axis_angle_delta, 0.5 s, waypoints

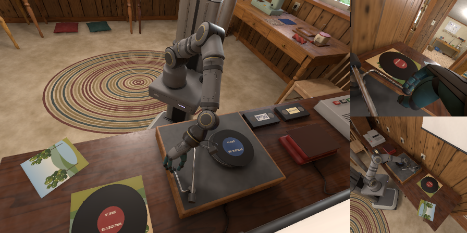R 536 247 118, 30 15 -94, 68 -72 10, 15, tips 13 23 104, 18 49 106, 4 52 105. Camera 800 314 718, -62 -23 -75, -45 89 10

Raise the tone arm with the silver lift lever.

position: 0.1 -0.1 0.7; gripper: 0.3; thumb: 0.0 0.8 0.0; index: 0.0 -0.3 -0.1; middle: 0.0 -0.8 0.0
